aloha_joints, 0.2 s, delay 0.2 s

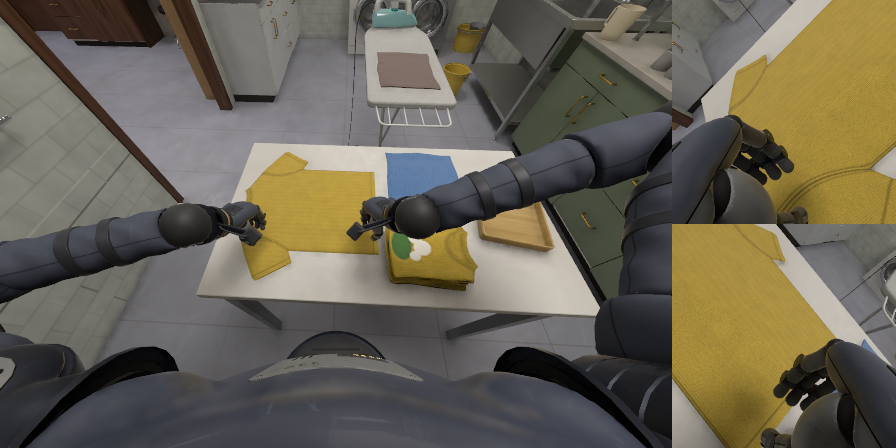R joints 101 37 -126 132 34 -62 99, 425 -90 92, 0 0 -100, 96 30 0, 29, tips 15 25 124, 21 69 125, 4 69 125, -12 70 122, -28 72 109. L joints 53 68 -76 137 33 -66 64, 416 208 86, 0 0 -100, -98 22 0, 33, tips 15 -23 124, 21 -70 125, 4 -72 125, -12 -73 122, -27 -81 111. Torso joints 694. Base. Head 0 57. Camera 120 -1 592, 54 0 -84, 0 -100 0
[0.924, 1.194, -1.331, 2.389, 0.576, -1.149, 1.110, 0.35, 0.015, -0.023, 0.124, 0.021, -0.070, 0.125, 0.004, -0.072, 0.125, -0.012, -0.073, 0.122, -0.027, -0.081, 0.111, 1.757, 0.638, -2.195, 2.311, 0.598, -1.087, 1.732, 0.30, 0.015, 0.025, 0.124, 0.021, 0.069, 0.125, 0.004, 0.069, 0.125, -0.012, 0.070, 0.122, -0.028, 0.072, 0.109, 0.694, 0.000, 0.000, 0.000, 0.001, 0.999]

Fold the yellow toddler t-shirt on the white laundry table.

[0.826, 1.222, -1.375, 2.431, 0.427, -1.122, 1.181, 0.37, 0.015, -0.021, 0.124, 0.021, -0.072, 0.125, 0.003, -0.073, 0.125, -0.012, -0.074, 0.122, -0.028, -0.075, 0.110, 1.680, 0.628, -2.221, 2.272, 0.504, -1.079, 1.760, 0.31, 0.015, 0.024, 0.124, 0.021, 0.069, 0.125, 0.004, 0.069, 0.125, -0.012, 0.071, 0.122, -0.028, 0.072, 0.109, 0.694, 0.000, 0.000, 0.000, -0.002, 0.999]
